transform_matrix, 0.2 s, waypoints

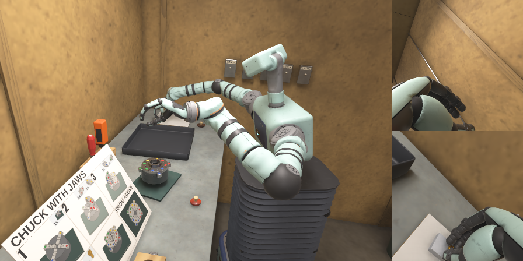R 619 -582 31, 0 0 -100, 96 -28 0, 5, tips 13 31 105, 20 48 105, 6 47 106. L 591 319 385, 81 12 -58, -54 -25 -81, 20, tips 13 -23 105, 17 -56 105, 3 -55 105. Base. Camera 505 1027 678, -8 -91 -41, -100 6 6
right matrix: 0.282 0.959 0.003 0.619 0.959 -0.282 -0.002 -0.582 -0.001 0.004 -1.000 0.031; gripper: 0.005; thumb: 0.013 0.031 0.105; index: 0.020 0.048 0.105; middle: 0.006 0.047 0.106
left matrix: 0.238 -0.538 0.809 0.591 -0.961 -0.249 0.118 0.319 0.138 -0.806 -0.576 0.385; gripper: 0.020; thumb: 0.013 -0.023 0.105; index: 0.017 -0.056 0.105; middle: 0.003 -0.055 0.105
base: 0.000 0.000 0.000

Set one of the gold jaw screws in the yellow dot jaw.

right matrix: 0.282 0.959 0.003 0.620 0.959 -0.282 -0.002 -0.582 -0.001 0.004 -1.000 0.030; gripper: 0.001; thumb: 0.013 0.033 0.104; middle: 0.006 0.046 0.105
left matrix: 0.238 -0.538 0.809 0.592 -0.961 -0.250 0.117 0.319 0.140 -0.805 -0.577 0.385
